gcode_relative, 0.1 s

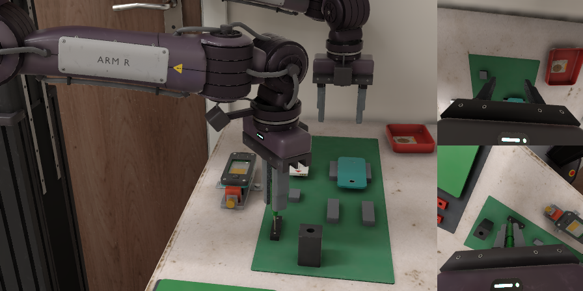R 382 -128 69, 0 0 -100, -62 78 0, 13. L 470 215 66, 0 0 -100, 100 1 0, 62. Base. Camera 465 -847 496, -20 88 -42, 98 21 -4

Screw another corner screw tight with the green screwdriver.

T1 G91 G1 X0.1 Y-0.3 Z-1.5 A0.0 B0.0 C0.0 S0.3
